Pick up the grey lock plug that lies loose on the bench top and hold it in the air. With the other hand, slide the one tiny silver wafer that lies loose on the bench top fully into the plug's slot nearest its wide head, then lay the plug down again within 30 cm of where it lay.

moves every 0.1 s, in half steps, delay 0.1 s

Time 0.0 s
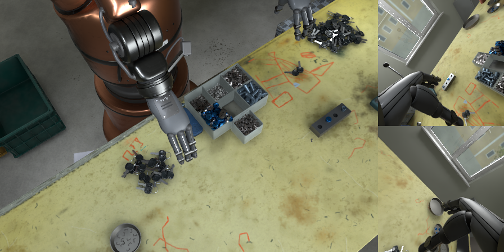C561 R485658333500600500545500411081t513490603i518589604m503590605r489590602e435576411 L552671416500600500455500589081t513510603i518411604m503411605r489410602e518568483

hold
Rm500499500
Ri498500500m500484499r500491501
Ri496500500m500463488r500464495
Ri496500500m501453468r502447473
Ri497500500m502465463r502457456
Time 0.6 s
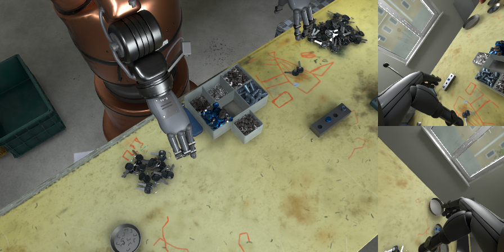C561 R485658332500600500545500411073t513490603i515589604m503562599r489565601e435576411 L552671416500600500455500589081t513510603i518411604m503411605r489410602e518568483

Rr502481464
Rr501496481
Rm500499494
Rm500500496r500500495
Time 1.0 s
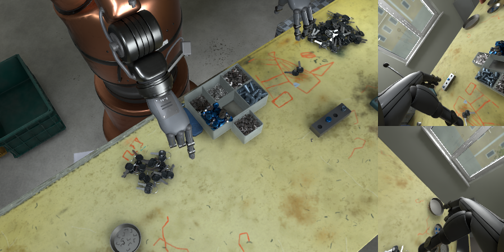C561 R485658332500600500545500411060t513489603i513589604m505536566r492533560e435576411 L552671416500600500455500589081t513510603i518411604m503411605r489410602e518568483

Lm500501500
Li498500500m500516499r500509501
Li496500500m500537488r500536496
Li496500500m501547468r502554473
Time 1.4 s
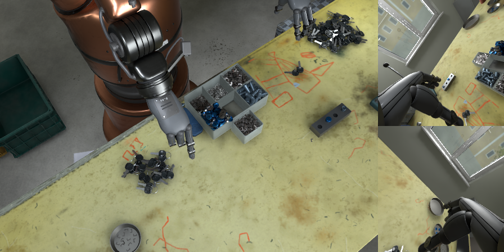C561 R485658332500600500545500411061t513489603i513589604m505537563r491534555e435576411 L552671416500600500455500589078t513510603i516411604m503429603r489424603e518568483

Li497500500m502535463r502544457
Lr502520462
hold
Lm500501494r500501494
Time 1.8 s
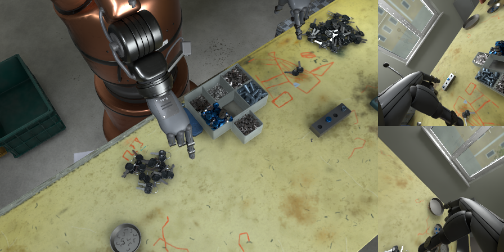C561 R485658332500600500545500411061t513489603i513589604m505537563r491534555e435576411 L552671416500600500455500589061t513510603i513411604m505463568r491467561e518568483

Rt500501500i500499500 Lt500499500i500501500m500500496r500499496
R494512518498500499500t500505501i500496501 L504508486503498499500t500488501i500511501
R487532546496498495500t500506501i500493501 L511524462504496500500t500485501i500515501
R486546564492496493500t500508498i500491497 L515534446507496500500t500486501i500515501
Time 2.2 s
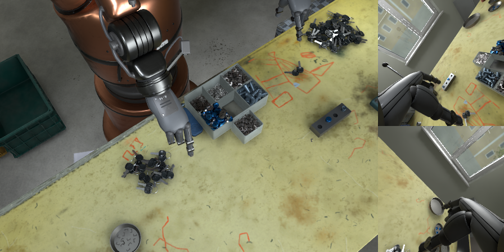C561 R484660335501600499546498411056t513492604i513586605m505537563r491534555e435576411 L553672413500600501454499589051t513504604i513418605m505464563r491466556e518568481

R485550565492496493500t500507497i500493496 L517536443509494501500t500488500i500513500
R484548567491496495500t500506495i500495494 L516534442509494501500t500487500i500513500
R482548566492496493500t500504495i500496494 L515534444509494501500t500488500i500512500
R482548566492496493500t500504494i500496494 L516536445507494500500t500490500i500507500
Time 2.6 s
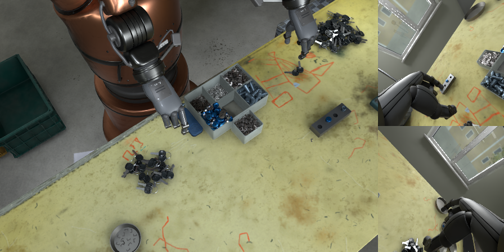C561 R481671350506600492548490413042t513502600i513576600m505537563r491534555e437573418 L557680401499600508450493586026t513488605i513436605m505464563r491466556e519573463

R484550567494496494500t500505493i500496494 L515536444508494498500t500492500i500505500
R485550565494496494500t500505494i500496495 L516536445508494498500t500497499i500506499m500500499r500500499
R485548565492496493500t500505495i500496496 L515534444507496500500t501483495i502521494m500500498r500500498
R484550567491496495500t500504497i500496498 L516536445509496501500t501492498i501508498m500500499r500500499
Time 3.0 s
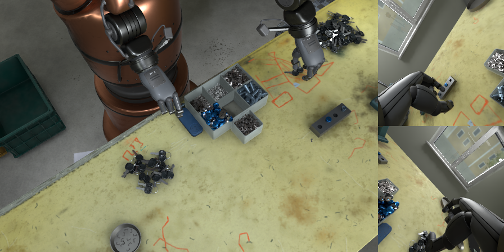C561 R478682364512599488550483415033t513508593i513570592m505537563r491534555e441574422 L560688389499599514446488584012t513479604i513444605m505464562r491466555e516582446

R484550567491496495500t500505498i500496499 L516536445509494501500t502481494i503515494m500500498r500500498
R485548565492496493500t500505499i500495500 L515536444507494500500t499508502i498489503m500500501r500500501
R485548565494496494500t500505500i500495501 L515536444507494500500
R486552564494496494500i500495500e560558517 L514540448507496500500
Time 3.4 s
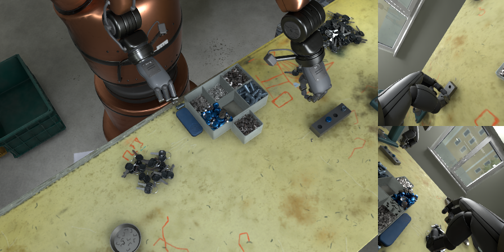C561 R475692378517597482552476418024t513513590i513564591m505537563r491534555e451580426 L563696376498598520443482580000t514470602i514451603m505464561r491466554e514594433

R489558558494498494500t501503500i501495500e564572517 L515546455504496500500i499495501
R496568546496498495500i501495500e561582510 L513554461t500502501
R504574533i500495500 L511560469
R508578521t500502500i500495500 L508562475501500498500
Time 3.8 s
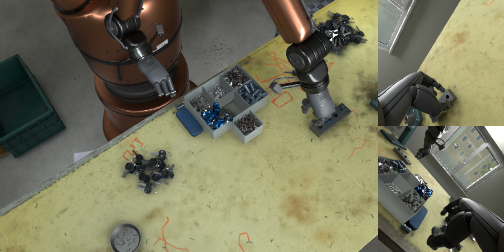C561 R474706390520596479552471420018t514517590i514558592m505536563r491534555e464595429 L567707367497597523441479578012t513478604i513444605m505464562r491466555e514610424

R510580518t500504500i500495500 L508562479
R509558512t500504500i500495500 L506546485
R504524505t501504500i501495500 L503520495
Rt501504500i501495500
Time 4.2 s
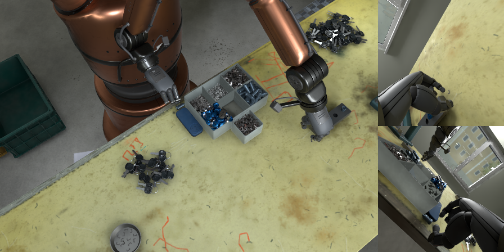C561 R476721393520596479552471420011t514521590i515553592m505536563r491534555e471612428 L568719363497597524441479578013t513478605i513444605m505464562r491466555e515625421

Rt500504500
Rt500504500i500497500
R500500500t500504500
Rt500504500
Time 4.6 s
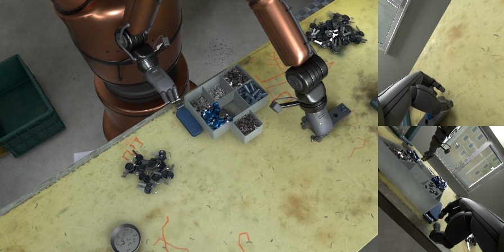C561 R476721393521596479552471420004t515525591i515548592m505536563r491534555e472613428 L568719363497597524441479578013t513478605i513444605m505464562r491466555e515625421

Rt500504500
R502500501t500504500 L500500500
R508506495t500503498i501496498m500500499 L501508503
R514512492500498500500t500502500i500499500 L501518505
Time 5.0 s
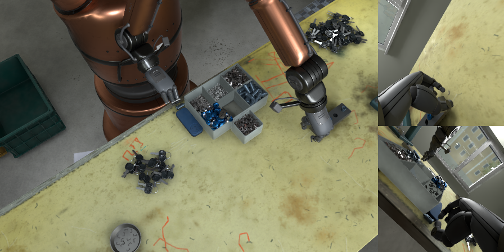C561 R476721393521596479552471420000t515530591i515548592m505536563r491534555e472613428 L568719363498597524441479578013t513478605i513444605m505464562r491466555e515625421

R515516490i500501500 L503524506
R512518491500498500500 L503522506
R509520493m500500501 L507520504
R505520499 L509518501
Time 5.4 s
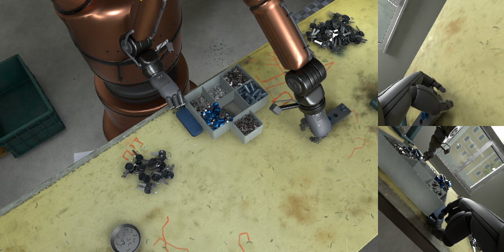C561 R479725391521596479553471421000t515531591i516548592m505536562r491534555e472616427 L569724364497597524441479578013t513478605i513444605m505464562r491466555e516628421

R502514501 L506512501
hold
Rt500498501
Li499496501
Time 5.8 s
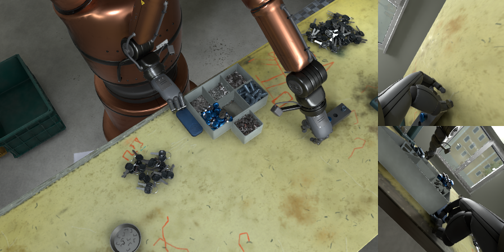C561 R479727390521595479553471421000t515533589i516548592m505536563r491534555e473618427 L570725364498597523441480578011t513478605i513446604m505464562r491466555e517631421

Rt500497502 Li499495502
hold
R500502500t500497502 Li499494502
R501504498 Li499493501
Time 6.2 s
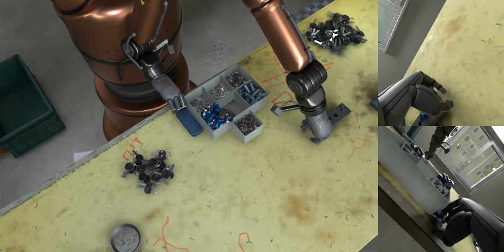C561 R479727390521595479553471421000t515533589i516548592m505536563r491534555e473618427 L570725364498597523441480578011t513478605i513447605m505464562r491466555e517631421

Rt500496503 Li499492501
hold
Li499491501
Rt500495504
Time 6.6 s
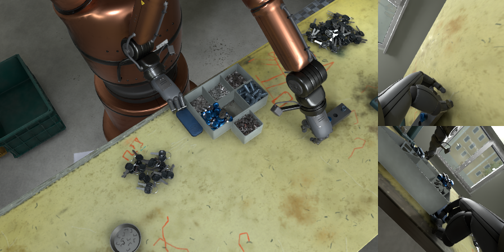C561 R480727390521595479553471421000t515533589i516548592m505536563r491534555e473619427 L570725364498597523441480578011t513478605i513446605m505464562r491466555e517631421

Li498491501
L501508503i498490501
hold
Rt500495504 Li498490501
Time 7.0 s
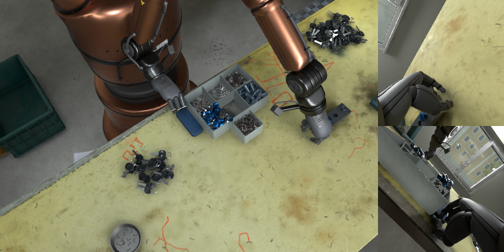C561 R480727390521595479553471421000t515532590i516548592m505536563r491534555e473618427 L570725364498597523441480578012t513478605i513445605m505464562r491466555e517631421

Rt499495504
Rt499494504 Li498490502
Li498490502
Li499489502
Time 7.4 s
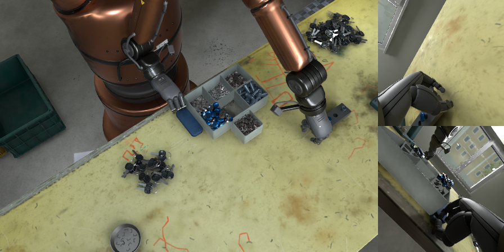C561 R480727390521595479553471421000t514531590i516548592m505536563r491534555e473618427 L570725364498597523441480578012t513478605i512445605m505464562r491466555e517631421

hold
Rt500501500
Rt501504498
hold
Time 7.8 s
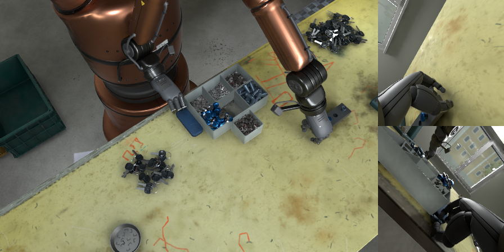C561 R480727390521595479553471421002t514528593i516548591m505536563r491534555e473619426 L570725364498597523441480578012t513478605i513445605m505464562r491466555e517631421

Rt500503498i499500501 Li498488501
Rt500502498i499501501
Rt500504497i500498499m500500499
Rt501505497i501496498m500500498r500500498
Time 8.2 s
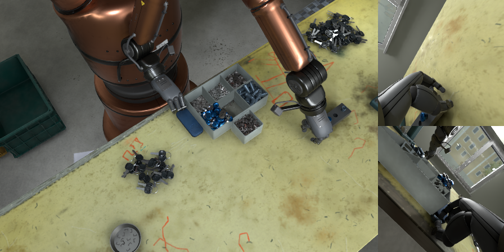C561 R480727390521595479553471421000t514530591i515548591m505536563r491534555e473619426 L570725364498597523441480578012t513478605i512444605m505464562r491466555e517631421

Rt501504498m500500497 Li499488501
Rt501503499m500500497r500500497
hold
Rm500500498r500501498
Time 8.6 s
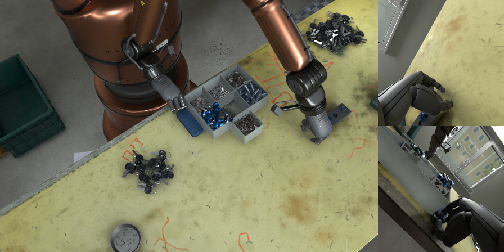C561 R480727390521595479553471421000t515531590i516548591m505536560r491534553e473619426 L570725364498597523441480578012t513478605i513444605m505464562r491466555e517631421

Li499488501
hold
hold
hold
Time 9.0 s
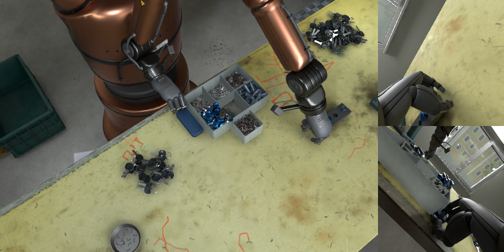C561 R479727390521595479553471421000t515531590i516548591m505536558r491535551e473619426 L570725364498597523441480578013t513478605i513443605m505464562r491466555e517631421

hold
hold
Li498488501
hold
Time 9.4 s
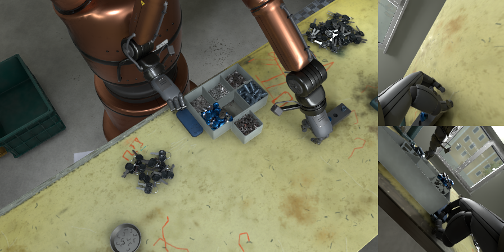C561 R479727390521595479553471421000t515531590i516548591m505536558r491535551e473619426 L570725364498597523441480578013t513478605i513443605m505464562r491466555e517631421

hold
Rt500502500m500500499
hold
hold
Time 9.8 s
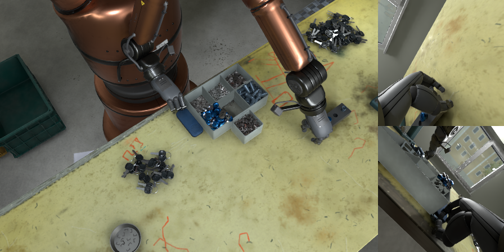C561 R479727390521595479553471421000t514531590i516547590m505536558r491535551e473619426 L570725364498597523441480578013t513478605i512443605m505464562r491466555e517631421

Ri500497499
Rt501503498i500499500r500500499 Li499489502
hold
Rt501503499m500501499r500500498
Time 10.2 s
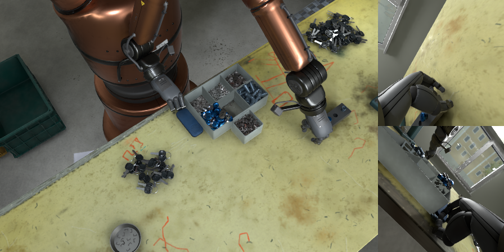C561 R479727390521596479553471421000t515533589i516544589m505536557r491535551e473619426 L570725364498597523441480578013t513478605i512443605m505464562r491466555e517631421

Rt500502500i500500501m500501498
Rt500500501i500501501m500500499
Rr500500501
Rt500499500i499501501m500500502
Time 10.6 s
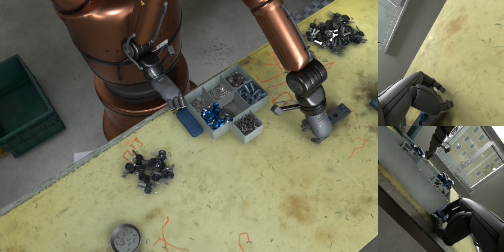C561 R479727390521596479553471421000t515534589i516545590m505537556r491535549e473619426 L570725364498597523441480578013t513478605i512443606m505464562r491466555e517631421

Rm500500502r500500502
Ri499502501m500500502r500500502
Rt500498501i499503502m500500502r500499505 Li499489500
Rm500500502
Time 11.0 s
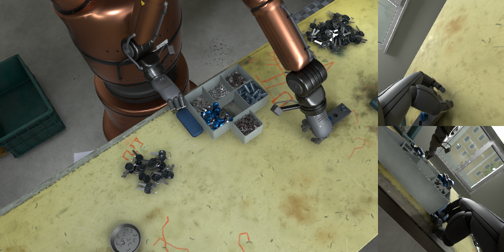C561 R479727390521595479554471421000t515533589i516545590m505537558r491535552e473619426 L570725364498597523441480578013t513478605i512443606m505464562r491466555e517631421

Ri499503503m500500502
Rm500500502
Ri499503503m500500502
Rm500500502
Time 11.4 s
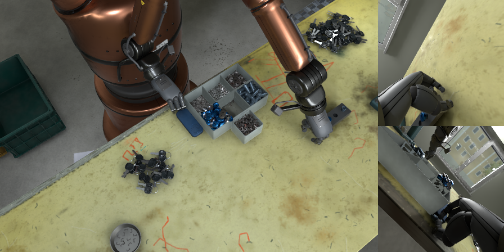C561 R480727390521595479553471421000t515531590i516547591m505537560r491534556e473619426 L570725364498597523441480578013t513478605i513443605m505464562r491466555e517631421

Ri499503502m500500502
hold
Ri499503503 Li499490502
Ri499503503
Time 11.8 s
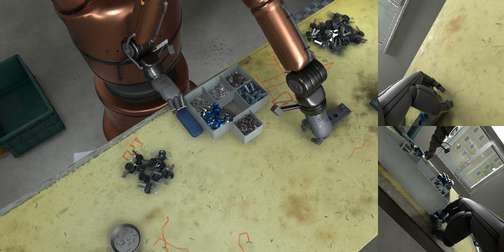C561 R480727390521595479553471421000t515531590i516547591m505536562r491534556e473619427 L570725364498597523441480578013t513478605i513443605m505464562r491466555e517631421

Li499491502
Ri499504503
hold
Li499490501
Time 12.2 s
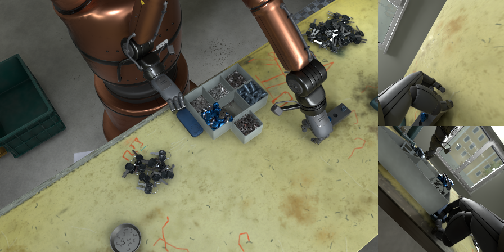C561 R480727391521595479553471421000t515531590i515547591m505536562r491534556e473619427 L570725364498597523441480578013t513478605i513443606m505464562r491466555e517631421

hold
hold
Li499490500
hold
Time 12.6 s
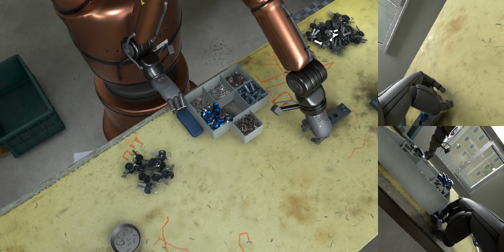C561 R479727391521595479553471421000t515531590i515548592m505536562r491534556e473619427 L570725364498597523441480578013t513478605i513443606m505464562r491466555e517631421

hold
Li499491501
hold
hold
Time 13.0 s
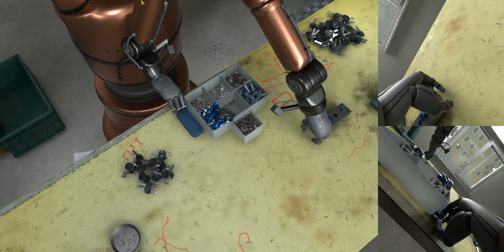C561 R480727391521595479553471421000t515531590i515548592m505536562r491534556e473619427 L570725364498597523441480578013t513478605i513443605m505464562r491466555e517631421

Ri499504503
hold
hold
Li499492502
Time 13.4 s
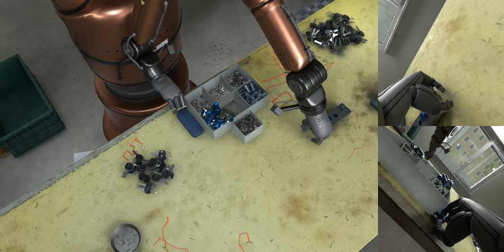C561 R480727390521595479553471421000t515531590i515549592m505537562r491534556e473618427 L570725364498597523441480578013t513478605i513443605m505464562r491466555e517631421

hold
hold
Ri500502502
hold
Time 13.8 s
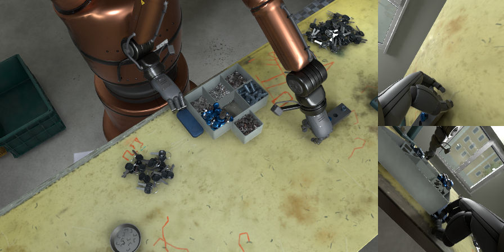C561 R480727390521595479553471421000t515531591i515549592m505537562r491534556e473618427 L570725364498597523441480578013t513478605i513443606m505464562r491466555e517631421

hold
Ri499501502
hold
Ri499501501
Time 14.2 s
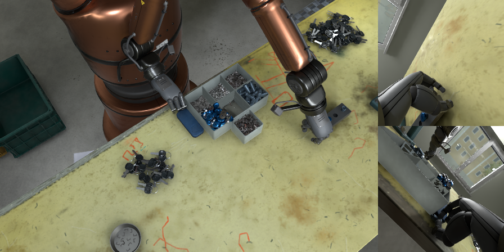C561 R480727390521595479553471421000t515531591i515549592m505537562r491534556e473618427 L570725364498597523441480578013t513478605i513444606m505464562r491466555e517631421

Le516504509
Li499491500
Le521504515
Ri500501502
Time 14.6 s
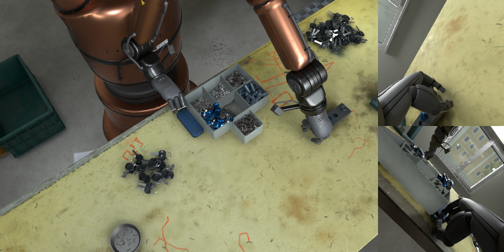C561 R480727390521595479553471421000t515531591i515549592m505537562r491534556e473619427 L570725364498597523441480578013t513478605i513443605m505464562r491466555e519630423

L499510502e516506512
R495504497i499500502 L495502501501498503500t500509500i500482500e516498509
R485504489i499500501 L487482502500494500500t500521500i501467498e501472503
R474504480 L482468503499488497500t500531499i502455491e481454493
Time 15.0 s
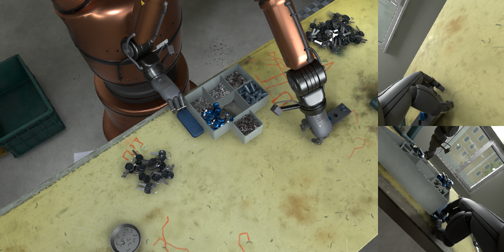C561 R479727390521595479554471421000t515531591i515548592m505537562r491534556e473619426 L570724364497597523440480577021t513483605i512434605m505464562r491466555e523630425

R467504478 L482472503498480496500i501476495e466462482
R467504478 L485484503497474498500i500498500
R468504479e497514482 L488494500496472495500i499510505
R468504479i499502502 L490498501496474495500
